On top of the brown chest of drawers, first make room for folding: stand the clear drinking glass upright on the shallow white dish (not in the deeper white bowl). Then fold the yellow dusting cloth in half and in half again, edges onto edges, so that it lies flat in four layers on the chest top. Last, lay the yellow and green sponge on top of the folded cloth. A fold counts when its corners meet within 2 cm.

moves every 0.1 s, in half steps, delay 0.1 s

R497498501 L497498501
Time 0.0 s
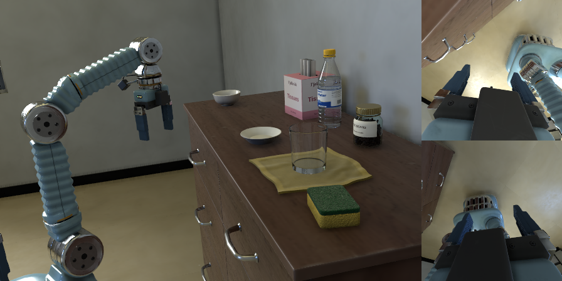C518 R418582351500600500445500417094e352563371 L455583529500600500445500416094e394557490

R498492499 L497492501
R498480499e500484500 L498480499e500482500
R500464500e500464500 L500464500e500464500
R499448502e500452500 L500448500e500452500
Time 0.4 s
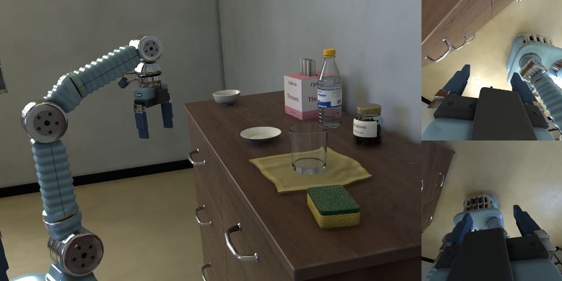C518 R418580350500600500445500417094e353562371 L455580529500600500445500416094e394557491

R499440502e506454500 L497440501e503452503
R498442499e506454500 L497442501e503454503
R497448501e502454501 L497448501e502454501
R497454501e498454499 L498454499e500454500
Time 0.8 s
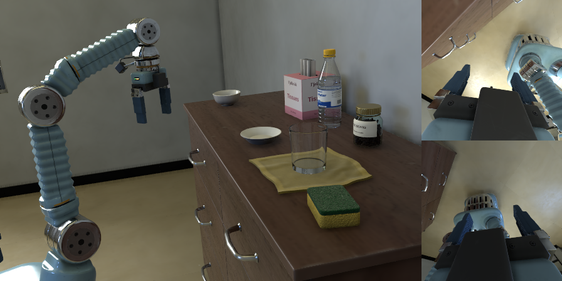C518 R418569350500600500444500417094e353553371 L455569529500600500445500416094e394547491

R497454501e498454499 L498454499e498454499
R498456499e498454499 L498456499e498454499
R498466499e492456499 L497466501e496456494
Re494472500
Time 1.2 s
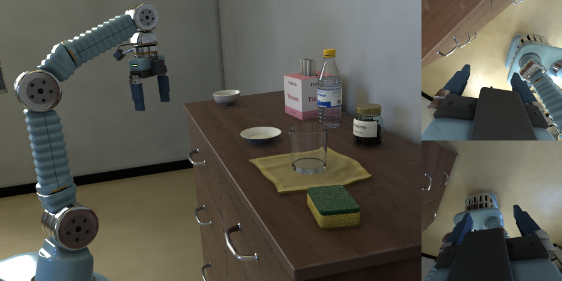C518 R418561351500600500445500417094e353543371 L455561529500600500445500416094e394538491

R497494501
hold
hold
hold
hold
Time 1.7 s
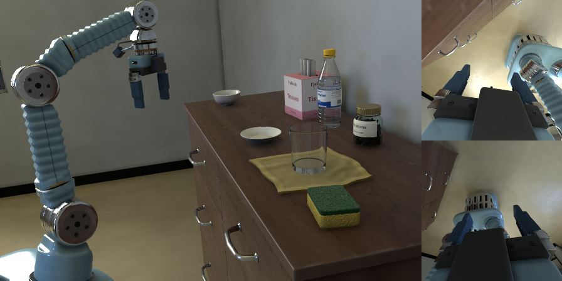C518 R418560351500600500445500417094e352540371 L455560529500600500445500416094e394534490

L502496501
L513500500502498501500
L533506497508496503500
L560514494514494503500e527502525
L586520484519492500500e538504535
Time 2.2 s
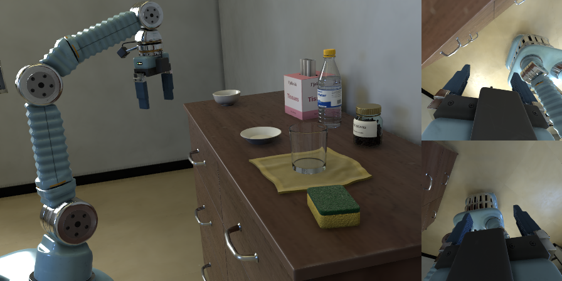C518 R418560351500600500445500417094e352540371 L458561529499600502446501416094e396534491

L610522471521492495500e550506539
L629524453522492487500e561508539
L644522430519492477500
L654518402514492467500
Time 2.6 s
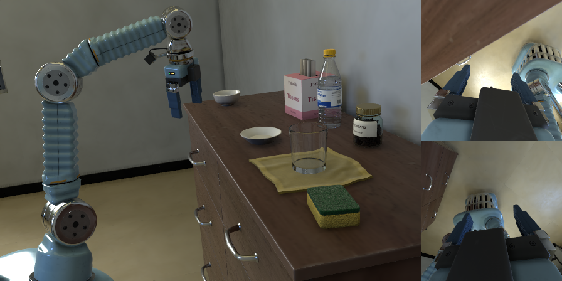C518 R418560351500600500445500417094e352540371 L482566522502598518452517414094e405536499

L653510376505494457500
L645500350492494450500
L626486333480494448500
L602472326469494451500e574528514
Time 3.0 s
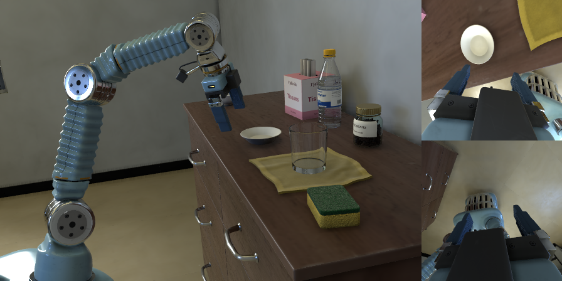C518 R418560351500600500445500417094e352540371 L512568497528594520464530412094e421540506

L579460333459494454500e564528510
L556454350455494460500e555528507
L538452371456496469500e545526504
L522456397461498478500e535520502
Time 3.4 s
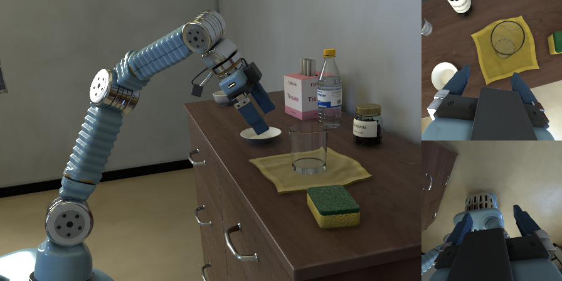C518 R418560351500600500444500417094e352540371 L526562469551586502474518405094e435546508

L512464430469498485500e525514502
L505478463482500491500e512508502
L501490485
hold
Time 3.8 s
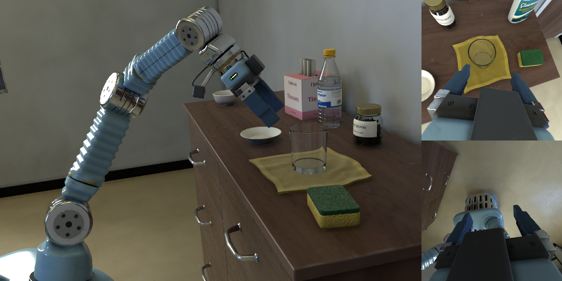C518 R418560351500600500445500417094e352540371 L530556454561578485476500403094e441549508

L498496499501500498500
hold
L499496502
L519506517502496507500
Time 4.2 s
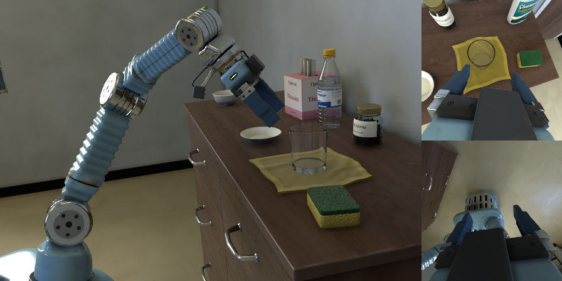C518 R418560351500600500445500417094e352540371 L530556453561578485476500403094e440549508

L549520536505492517500
L564546534504490518500
L563566514502494511500
L551570499
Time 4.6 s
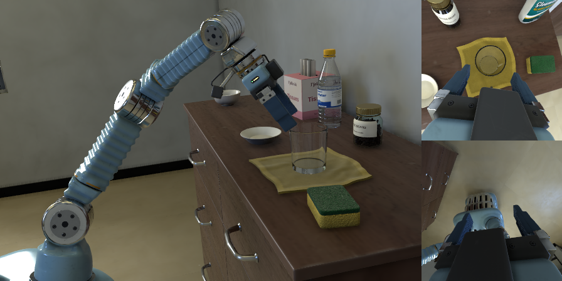C518 R419560351500600500445500417094e352540371 L538561458555583489481500402094e450554504

L543566494e532530505
L534552493e526526505
L527542495e522522504
L514522497
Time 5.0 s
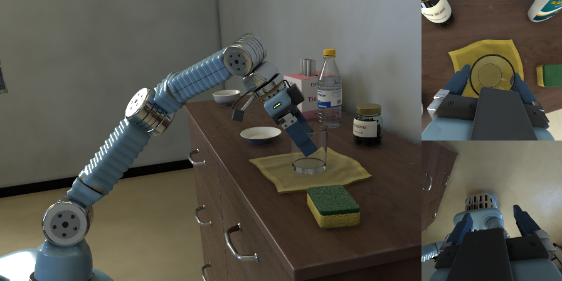C518 R418560351500600500445500417094e352540371 L548575458554584490482500402094e456559504

L504508499
hold
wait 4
L496492499
hold
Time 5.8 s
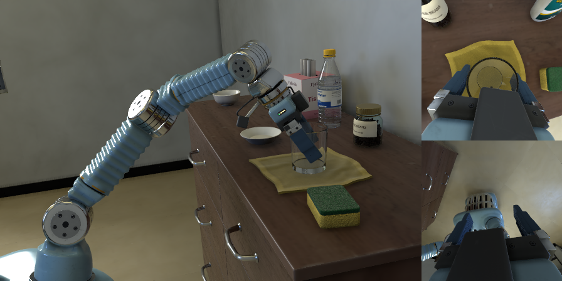C518 R418560351500600500445500417094e352540371 L549578457554584490482500402094e457561505

L496492501
hold
hold
hold
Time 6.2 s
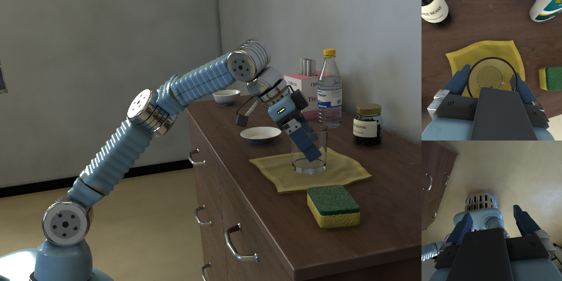C518 R418560351500600500445500417094e352540371 L549577457554584490482500402094e457561505

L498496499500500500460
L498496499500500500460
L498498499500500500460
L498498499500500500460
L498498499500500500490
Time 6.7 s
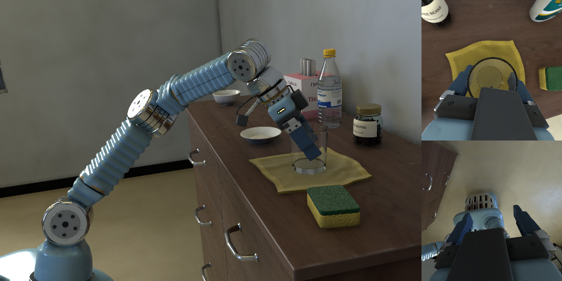C518 R418560351500600500445500417094e352540371 L549577457554584490482500402082e457561505

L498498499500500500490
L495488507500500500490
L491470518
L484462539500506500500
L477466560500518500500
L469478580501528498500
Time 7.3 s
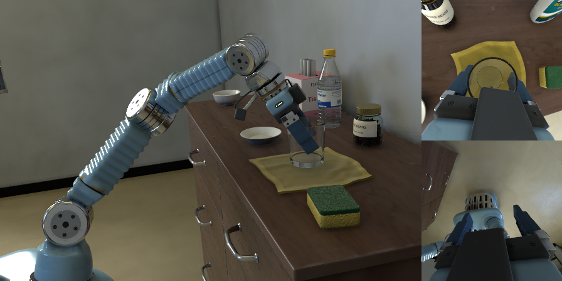C518 R419560351499600500445500417094e352540371 L548573461553584489480500402083e456559505

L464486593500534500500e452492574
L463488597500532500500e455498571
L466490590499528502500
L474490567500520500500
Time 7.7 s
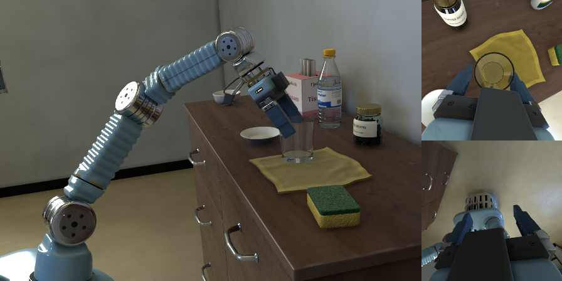C518 R418560351500600500444500417094e352540371 L542570478550584478460500408086e446557519

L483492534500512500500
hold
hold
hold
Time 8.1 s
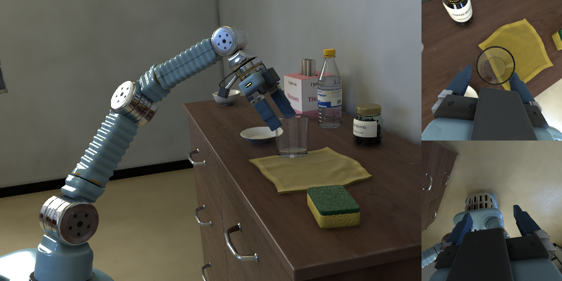C518 R418560351500600500445500417094e352540371 L538569486548584473451500413087e443558524

L497498501500498500460
L497498501500500500516
hold
L498496499500500500500
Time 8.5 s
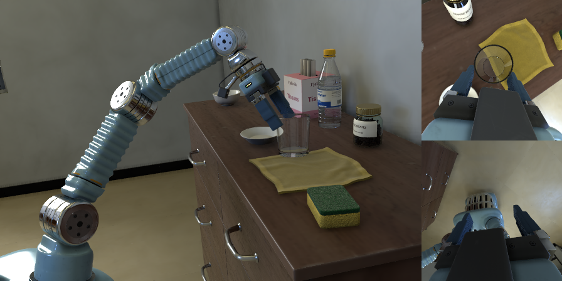C518 R418560351500600500445500417094e352540371 L538570487548584474452500412080e443557524

hold
hold
hold
L515518486494500500500
L532538471487500500500
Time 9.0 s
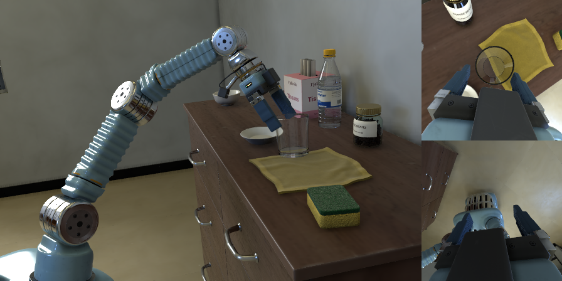C518 R418560351500600500445500417094e352540371 L538570486548584474452500412094e443557524

L537544469485500499500
L526530475490500499500
L512516485494500498500
L503504492
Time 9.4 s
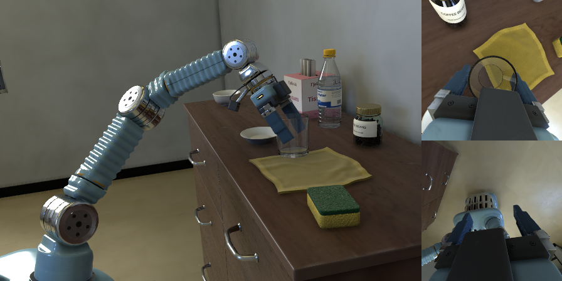C518 R419560351500600500445500417094e352540371 L544577482548582468452494413094e447562525

hold
hold
hold
L498496499500500500460
L498496499500500500460
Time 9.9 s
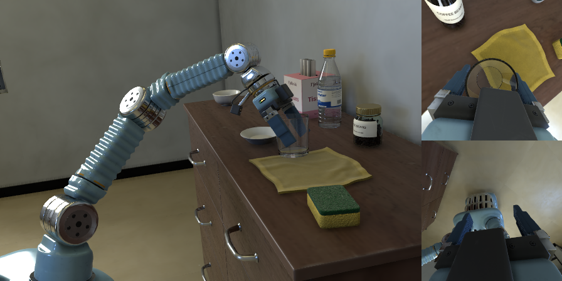C518 R418560351500600500445500417094e352540371 L545578481548581466452493413094e448562526

L498496499500500500460
L497496501500500500490
L495486502502502501490
L492470510506504500490
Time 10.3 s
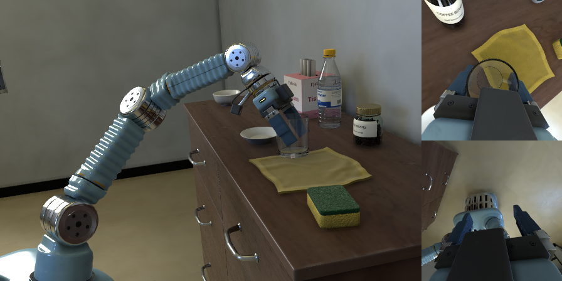C518 R418560351500600500445500417094e352540371 L545578481548581466452492413083e448562525

L487458519511508500500
L478456532513510498500
L475466534511508498500
hold
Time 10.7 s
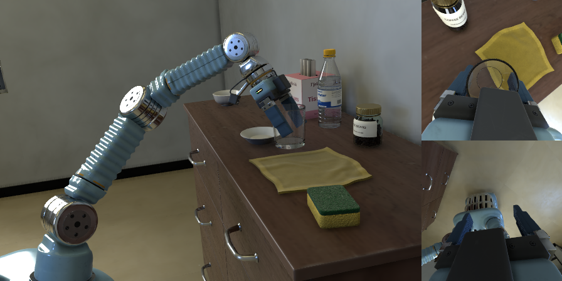C518 R418560351500600500445500417094e352540371 L543573484546583469447498415083e448561523

L494492506
L498496499
hold
L494494504
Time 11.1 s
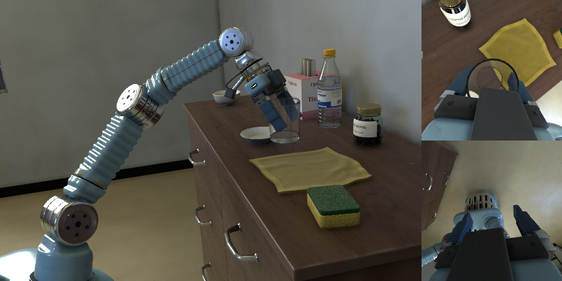C518 R418560351500600500445500417094e352540371 L542571487546584471446500416083e447560523

L480494533500508500500e490508522
L464494566500516500500e477510541
L454494588500522500500e469512551
L452496587500522500500
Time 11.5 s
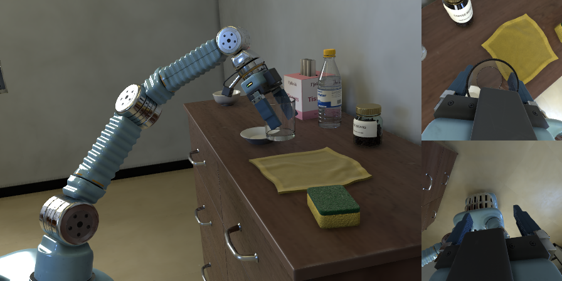C518 R418560351499600500445500417094e352540371 L538571493545584468442500419083e444561527

L458502576500518500500
L464506564500514500500
L478504539
L488498515
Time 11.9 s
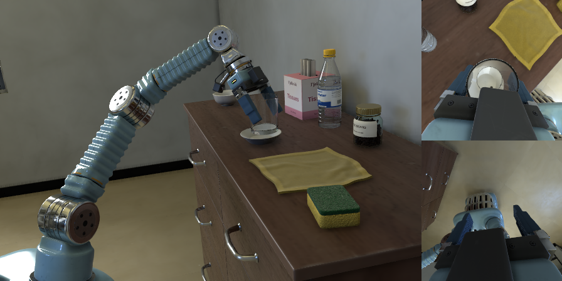C518 R418560351500600500444500417094e352540371 L531571508541583463432500427083e438563536

hold
hold
hold
L497510501
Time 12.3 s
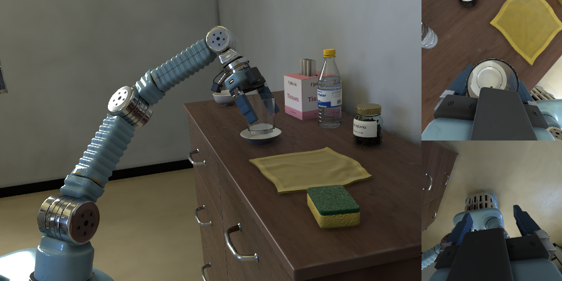C518 R418560351500600500445500417094e352540371 L529572510540584462431500427083e437563537

L497526503
L497530503
L497522503
L496510501
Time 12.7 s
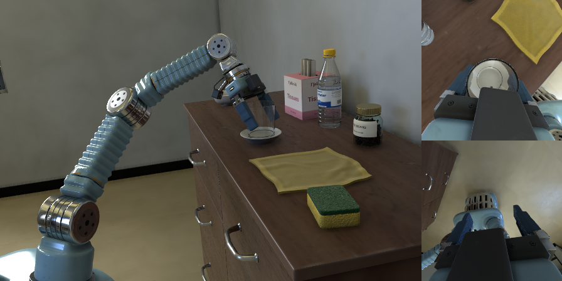C518 R418560351500600500445500417094e352540371 L529577511540583462431500427083e435564539

hold
L497504501
hold
hold
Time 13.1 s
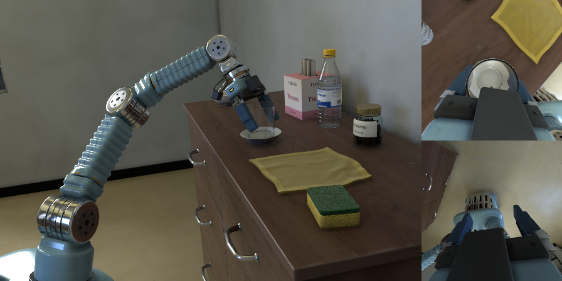C518 R418560351500600500444500417094e352540371 L529577511540583462431500428083e435564540

L498506499500500500512
hold
L498500499500500500500
hold
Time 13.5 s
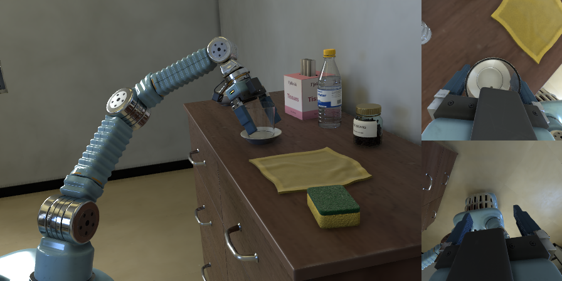C518 R418560351499600500445500417094e352540371 L529579511540584462431500428094e435565540

L494476504
L488444510
L479410516
L476390521
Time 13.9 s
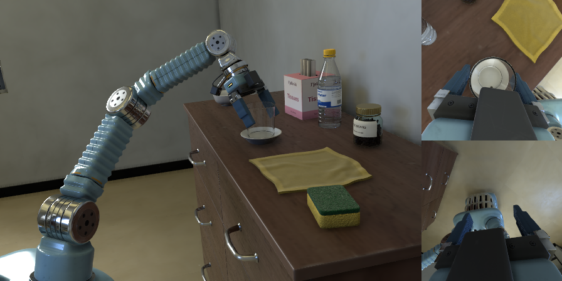C518 R418560351500600500445500417094e352540371 L528572512540584462431500427094e435563539

L477404498504506499500
L485444452512518502500
L494482411520528503489
L496504386525534501500e531496454
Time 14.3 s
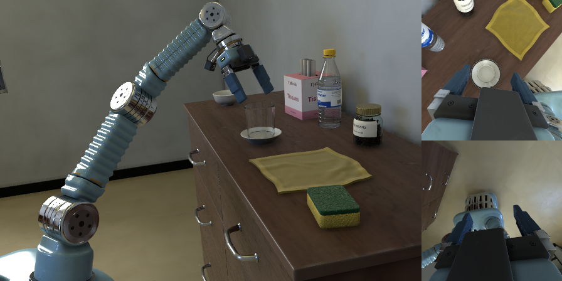C518 R418560351500600500444500417094e352540371 L525557508536586463426503433093e442559527

L494520379525534502485e531500462
L494534379521534507500e538508458
L497546382517530511490
R498498499 L499554385515526512500
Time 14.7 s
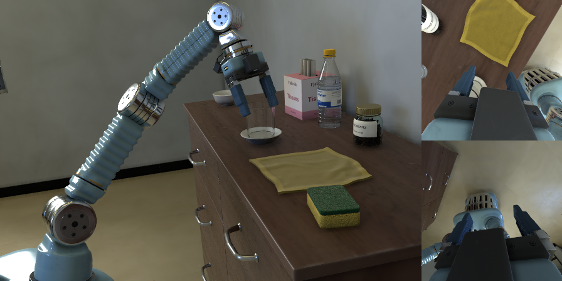C518 R418560351500600500445500417094e352540371 L525563485525592470412509453065e448558518

L498554387515522512489
L496554386514522509500
L496552392514522507493
L497544408511518506500
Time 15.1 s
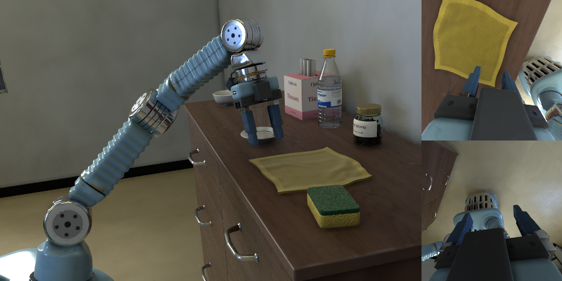C518 R419560351500600500444500417094e352540371 L525574462514596477405506469044e457562508

L498530434508514503500
L497514467
L498500493
hold
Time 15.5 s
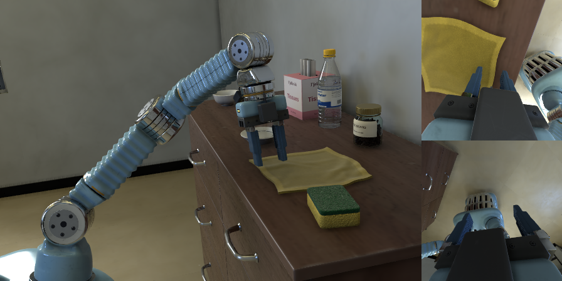C518 R419560351500600500445500417094e352540371 L525580451510598481403506477043e462564500

hold
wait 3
L499498502
hold
hold
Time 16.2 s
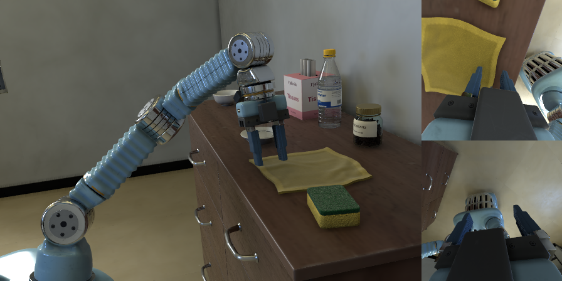C518 R418560351500600500444500417094e352540371 L525580451510598481403506476043e462564500

L497496501
hold
L497500501
L497518501
L497536503
L496540505
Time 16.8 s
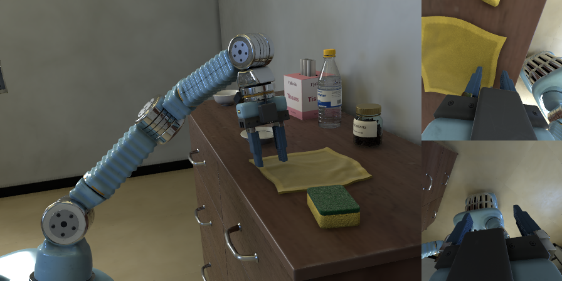C518 R418560351500600500445500417094e352540371 L525582451511598481403506476043e462564502

L495532502
L496516501
hold
L498504499501502503500
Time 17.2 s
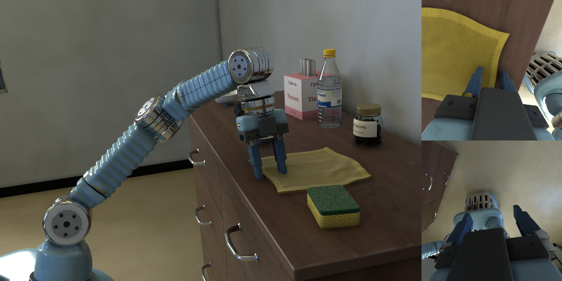C518 R418560351500600500445500417094e352540371 L525588452511597481403506476042e461565507

hold
hold
hold
L496502501500500500486
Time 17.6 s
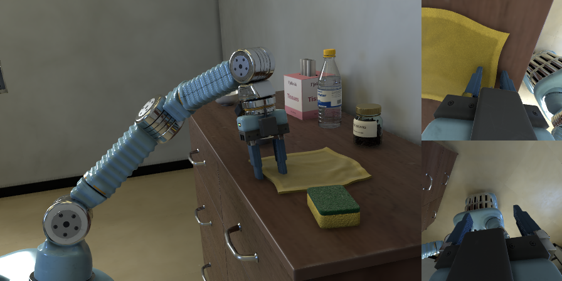C518 R418560351500600500445500417094e352540371 L525588452510598481403505477042e461565506

L494502500500500500472
L494502500
L492502497500500500491
L491502497499500502493
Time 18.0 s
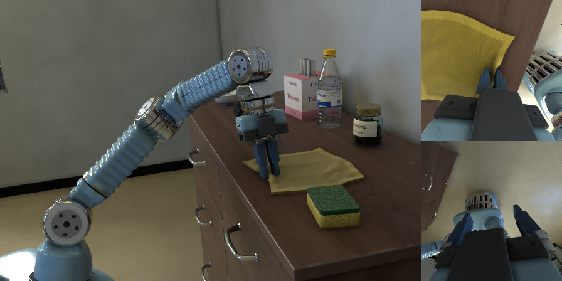C518 R418560351500600500445500417094e352540371 L524588452510598481403506477015e461565507

L491502497499500502495
hold
L498498499500500500500
L506480502502500494500
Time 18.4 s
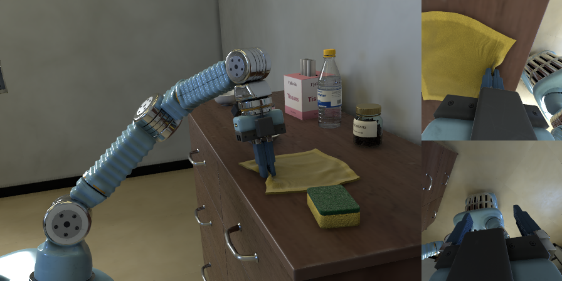C518 R418560351500600500445500417094e352540371 L523588451510598481403506477005e460564507

L514460503503500486500
L530442506504500478490
L547438512505500474500
L566448517507500475500
